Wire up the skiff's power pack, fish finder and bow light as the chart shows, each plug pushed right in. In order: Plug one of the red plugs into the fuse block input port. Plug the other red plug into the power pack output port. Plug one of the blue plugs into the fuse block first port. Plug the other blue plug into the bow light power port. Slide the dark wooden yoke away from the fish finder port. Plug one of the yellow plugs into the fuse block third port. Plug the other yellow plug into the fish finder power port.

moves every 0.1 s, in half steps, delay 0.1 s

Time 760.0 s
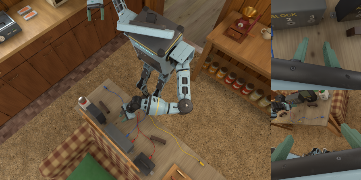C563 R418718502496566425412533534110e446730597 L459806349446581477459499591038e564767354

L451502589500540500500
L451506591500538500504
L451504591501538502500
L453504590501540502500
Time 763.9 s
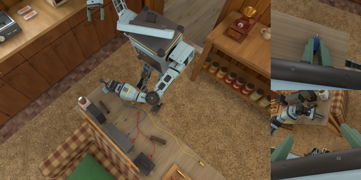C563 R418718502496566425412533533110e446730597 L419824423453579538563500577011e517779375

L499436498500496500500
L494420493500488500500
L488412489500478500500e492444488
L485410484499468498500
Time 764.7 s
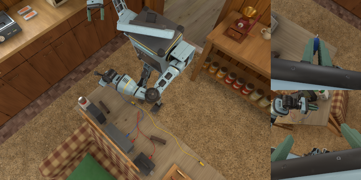C563 R418718502496566425412533533110e446730597 L416791419444580523537500593011e514760372

L482410480500462500500
L478416473500462500500
L472424467498462501500
L463446459498460501500
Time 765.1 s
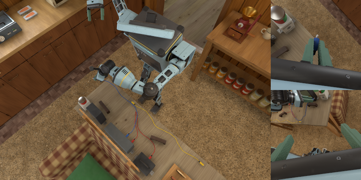C563 R418718502496566425412533533110e446730597 L412772414440580506509499600011e510747375

L459472458500460500500
L467514464500460500500
L477550471498462501500
L488578479498462501500
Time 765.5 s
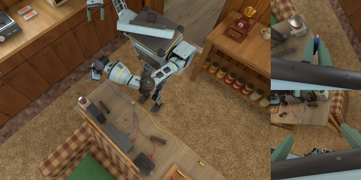C563 R418718502496566425412533534110e446730597 L404766406441580488480499598011e504741381

L491588484500462500500
L494594485500462500500
L494594487498462501500
L494592487498462501500
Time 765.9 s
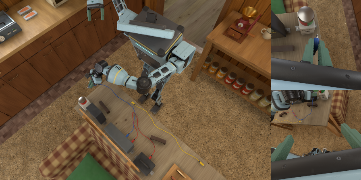C563 R418718502496566425412533534110e446730597 L402784401447580472453500588011e500748385

L492588488500462500500
L492578486500468500500
L489564484500478500500
L490542486501488502500
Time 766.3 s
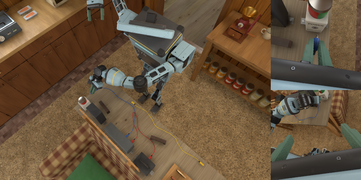C563 R418718502496566425412533534110e446730597 L400803398456580458431500572011e495757393

L491522490
hold
hold
L500500500
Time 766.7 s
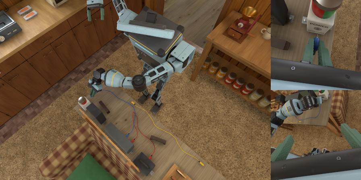C563 R418718502496566425412533534110e446730597 L399809396458579456427499569011e494760396

L499500498
hold
L497504497499498498500
L494510493
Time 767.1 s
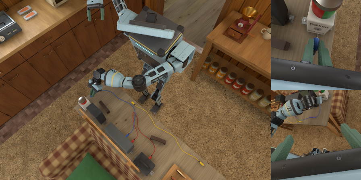C563 R418718502496566425412533533110e446730597 L398809396458579456427500568011e494760396

L489520491
L486524487
L485522485500498500500
L485514485
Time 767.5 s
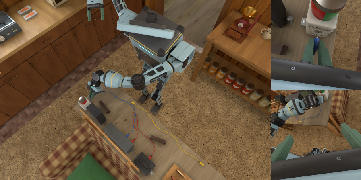C563 R418718502496566425412533534110e446730597 L396813393459580455426500568011e493762399

L489506491
L494502495
L497500497501500502500
hold
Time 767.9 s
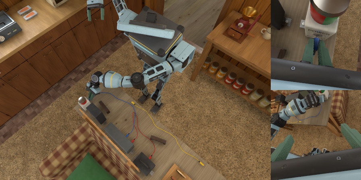C563 R419718502496566425412533533110e446730597 L394815392460580455426500567011e491763402

hold
L502500501
L506500505
L506500505
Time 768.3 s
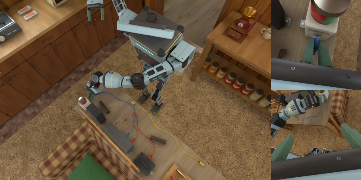C563 R418718502496566425412533533110e446730597 L395815392459580455426500567011e492763402

hold
hold
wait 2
L500498500
R499506498 L500496500
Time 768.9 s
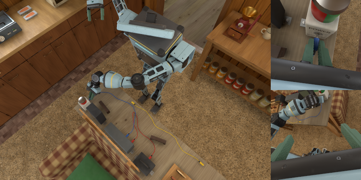C563 R418718502496566425412533533110e446730597 L395815392459580455426500567011e492763401

R497514497502500499500e496514495 L500496500e496502487
R497524497e495524491 Le495510476
R497530497e497534490 Le494518473
R500530500500500500500e502540493 L498490499e492516473
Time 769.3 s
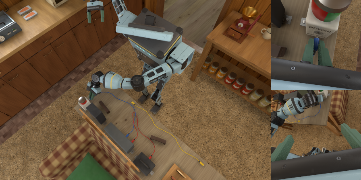C563 R418722501497567426412533534110e445733596 L395815393459580456426500567011e492764398

R501536502e500544492 Le493522475
R501536502e500548492 Le493526477
R502536501e502548493 L499496498e492524479
R502536501e500546494 Le493524483
